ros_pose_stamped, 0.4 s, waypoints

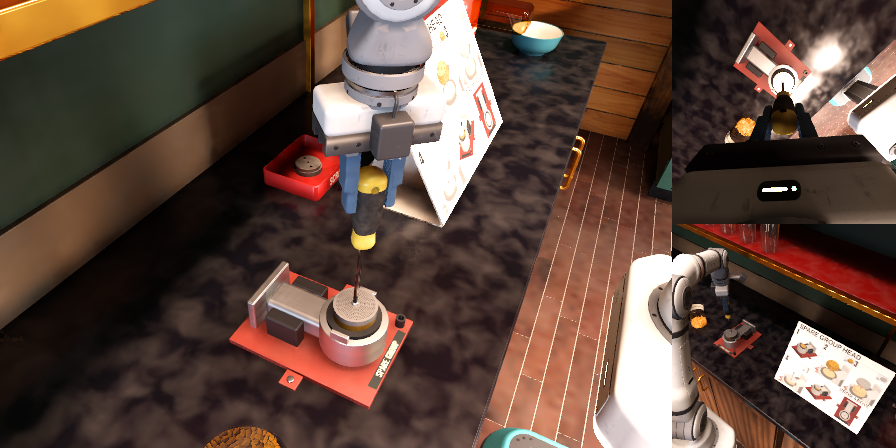R 480 246 1183, 4 -3 -100, -71 -70 -1, 31. Base. Camera 319 640 1506, 34 -68 -65, -88 -47 2
pose: {position: {x: 0.4803, y: 0.2455, z: 1.1827}, orientation: {x: 0.922, y: -0.386, z: 0.023, w: 0.006}}
gripper: {position: 0.0312}
base: {forward: 0.0000, left: 0.0000, turn_left: 0.000}

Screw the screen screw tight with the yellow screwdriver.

pose: {position: {x: 0.4827, y: 0.2445, z: 1.1795}, orientation: {x: 0.757, y: -0.653, z: 0.014, w: 0.003}}
gripper: {position: 0.0000}
base: {forward: -0.0002, left: 0.0000, turn_left: 0.000}
